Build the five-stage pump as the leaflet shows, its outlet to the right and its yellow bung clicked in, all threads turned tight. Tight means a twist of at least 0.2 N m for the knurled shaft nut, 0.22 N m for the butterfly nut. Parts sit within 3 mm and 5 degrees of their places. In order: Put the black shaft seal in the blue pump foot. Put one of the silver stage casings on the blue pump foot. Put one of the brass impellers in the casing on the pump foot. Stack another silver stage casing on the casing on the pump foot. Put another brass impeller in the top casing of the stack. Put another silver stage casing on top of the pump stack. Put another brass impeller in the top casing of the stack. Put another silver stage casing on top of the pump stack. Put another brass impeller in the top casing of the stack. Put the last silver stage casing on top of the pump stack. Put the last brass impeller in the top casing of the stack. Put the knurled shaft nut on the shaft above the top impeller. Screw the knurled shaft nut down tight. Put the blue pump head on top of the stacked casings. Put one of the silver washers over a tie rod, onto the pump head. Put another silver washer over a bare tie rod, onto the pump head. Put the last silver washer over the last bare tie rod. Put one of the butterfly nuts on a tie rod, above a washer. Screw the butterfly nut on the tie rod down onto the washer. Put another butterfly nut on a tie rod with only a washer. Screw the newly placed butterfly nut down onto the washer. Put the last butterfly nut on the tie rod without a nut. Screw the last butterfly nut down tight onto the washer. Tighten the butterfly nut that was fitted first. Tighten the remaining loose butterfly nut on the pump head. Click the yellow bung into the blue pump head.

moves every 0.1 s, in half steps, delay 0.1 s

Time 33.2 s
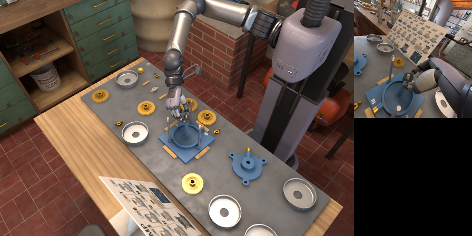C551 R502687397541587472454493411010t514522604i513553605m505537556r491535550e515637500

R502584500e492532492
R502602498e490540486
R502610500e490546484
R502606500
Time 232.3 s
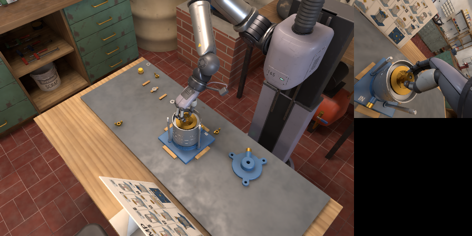C551 R504685397501600501408501460017t511525604i520554605m505554605r492535548e521602469

R502496496500644504500
R502498496500642504500e524510386
R504496496500610504500t504514496i498492498m500493498
Rt504514496i499493498m500494498
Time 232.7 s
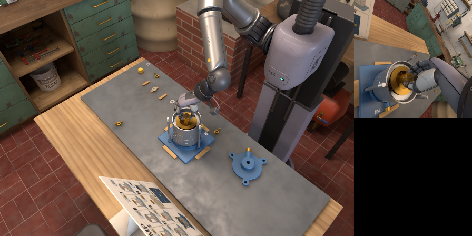C551 R504685397500600500404500527017t512524604i520554605m505554605r492536547e525602455

R504496496502530502500t504513496i499494498m500495498
Rt504511497
Rt504510497
hold
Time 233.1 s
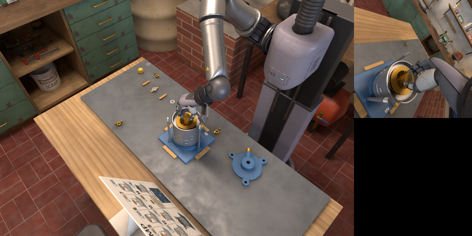C551 R504685397499600500416499554017t512525604i520554605m505554605r492536547e526603449

R502498498500500500500t503509497i499494498m500495498
Rt501504499i499498499m500498499
R502496498500494500500t500499500i500501500m500501500
R502496498500462500500t500498500i500502500m500502500
R502498498500420500500t500497500i500503500m500503500e488488556
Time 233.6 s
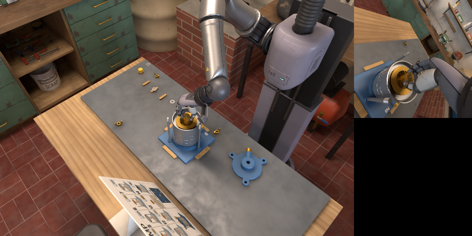C551 R504685396499600500415499553020t512523604i520556605m505556606r492536547e526603449

R502498500500386500500t500497500i500503500
R504500502502366500500i500502500m500502500e470500610
R504500502502360500500r500499503
R506500502500358500500r500498505
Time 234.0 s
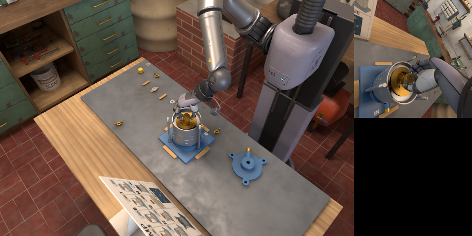C551 R503685396500600500400500506025t512521604i520558605m505558606r492536547e524601459

R504498500500358500500r500498506e462544628
R504498500500360500500r500499505
R502498500500370500500
R502498500498380500500r500500502e472562576
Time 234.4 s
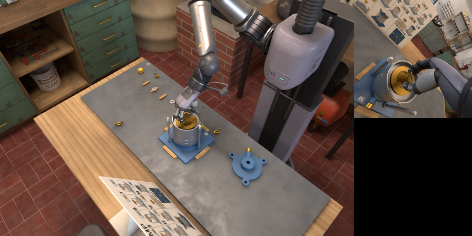C551 R504685397500600501431501428026t512520604i520558605m505559606r492534554e517608483

R500496498498390502500e464578562
R498498498498392502500r500500501
R498498498498392502500
R498500498500386500500
